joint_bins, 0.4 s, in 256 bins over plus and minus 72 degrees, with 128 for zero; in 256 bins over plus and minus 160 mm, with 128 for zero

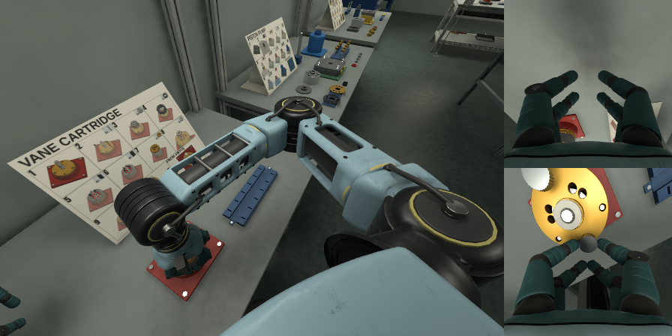R joints 81 22 -88 125 -98 94 22, 296 -11 117, 0 -1 -100, -16 -99 1, 23, tips 18 -19 131, 19 20 131, -19 6 131, -19 -9 131. L joints 90 79 -93 123 -92 87 55, 392 310 125, 0 0 -100, 98 20 0, 27, tips 19 22 131, 19 -22 131, -19 -22 131, -19 22 131. Torso joints 676. Base. Camera 116 -44 572, 53 -38 -76, -58 -81 0

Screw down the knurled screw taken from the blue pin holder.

128 128 128 128 128 128 128 68 129 127 128 128 129 128 128 140 128 128 119 128 128 128 128 128 128 128 128 62 128 128 128 128 128 128 128 128 128 128 128 128 128 128 128 128
